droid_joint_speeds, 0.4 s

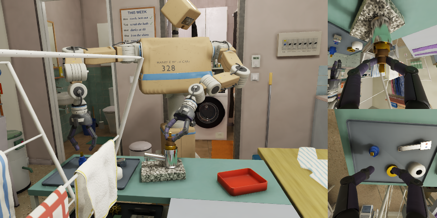R joints 86 62 -103 81 -73 0 38, 375 -495 109, 0 0 -100, 33 94 0, 40, tips 0 -27 145, 0 30 146. L joints 63 -2 -84 71 -28 -30 -13, 480 -147 152, 46 -61 -64, 80 60 0, 17, tips 0 15 146, 0 -18 146. Torso joints 610. Base. Camera 1307 -333 448, -96 19 -21, 20 98 -3

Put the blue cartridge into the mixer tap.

[-0.14, 0.30, 0.11, 0.30, 0.03, -0.12, 0.70, 0.69, 0.000, -0.005, 0.001, 0.000, -0.001, 0.001, 0.00, 0.00, 0.00, -0.01, 0.00, 0.01, 0.00, 0.99, 0.000, 0.000, 0.000, 0.000, 0.000, 0.000, 0.000, 0.000, 0.000, 0.002]
